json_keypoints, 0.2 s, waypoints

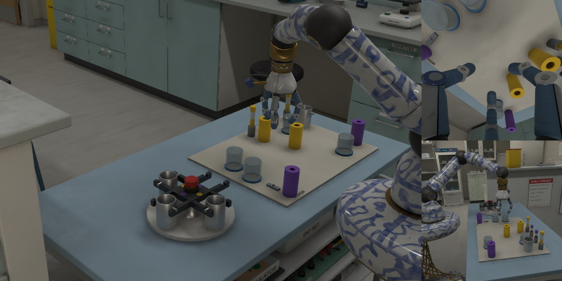R 529 -63 138, -1 0 -100, 38 -93 0, 61, tips 0 -39 146, 34 20 147, -34 19 147. Base. Camera -310 1124 764, 61 -66 -44, -72 -69 3
{"arm": {"points": [530.7, -62.8, 257.9, 513.6, -25.3, 138.0, 544.3, -100.7, 137.7], "thumb": [0.0, -38.6, 146.4], "index": [33.6, 19.7, 146.6], "middle": [-33.6, 19.2, 146.9]}, "base": [0.0, 0.0, 0.000]}

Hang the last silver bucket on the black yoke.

{"arm": {"points": [544.7, -112.8, 254.7, 524.2, -77.9, 134.6, 563.9, -149.3, 134.8], "thumb": [0.0, -38.6, 146.3], "index": [33.8, 19.8, 146.5], "middle": [-33.3, 18.9, 146.9]}, "base": [0.0, -0.1, 0.000]}
